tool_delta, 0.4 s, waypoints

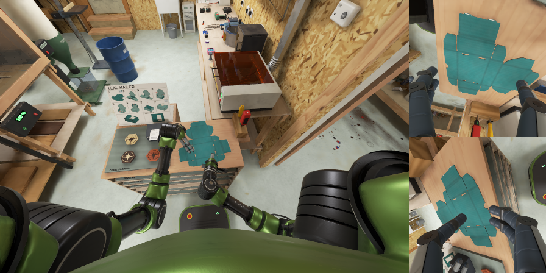R 41 762 287, 8 87 49, -15 50 -85, 40, tips 0 -29 146, 12 28 147, -12 28 146. L -107 746 431, 34 94 3, -31 8 95, 126, tips 0 79 143, 12 -78 144, -12 -78 144. Base. Camera 1762, 0 85 53, 100 0 0

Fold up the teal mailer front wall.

R504529515499496491501t500499500i500500500m500500500 L468530578494505495500t500499500i500500500m500500500 B500500500
